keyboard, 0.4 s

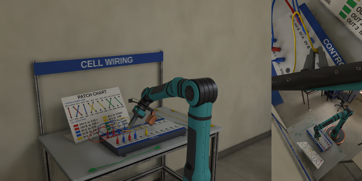R -43 608 1556, -54 83 -14, -25 0 97, 11. Camera 694, 0 24 97, 100 2 0

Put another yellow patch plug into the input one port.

> d4 w1 x11
